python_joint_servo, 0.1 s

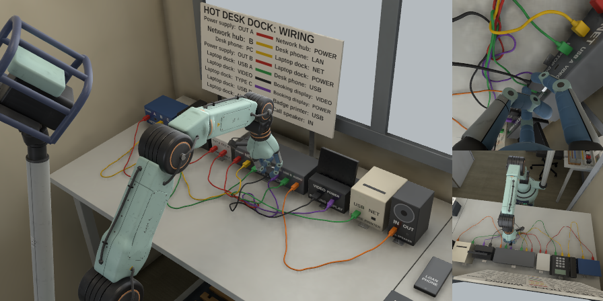R joints 0 20 72 0 67 1, 596 0 84, 13 0 -99, 99 -1 13, 25, tips 0 28 102, 16 6 149, -15 6 149. Torso joints 41. Base. Camera -504 -883 1179, 59 56 -58, 65 -76 -7
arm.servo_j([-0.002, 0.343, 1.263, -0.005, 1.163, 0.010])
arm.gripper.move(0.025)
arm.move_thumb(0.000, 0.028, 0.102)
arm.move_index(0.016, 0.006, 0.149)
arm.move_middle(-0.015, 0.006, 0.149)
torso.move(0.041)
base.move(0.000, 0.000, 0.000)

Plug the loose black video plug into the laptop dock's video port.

arm.servo_j([-0.006, 0.342, 1.268, -0.007, 1.158, 0.014])
arm.gripper.move(0.010)
arm.move_index(-0.006, 0.004, 0.138)
arm.move_middle(0.007, 0.004, 0.139)
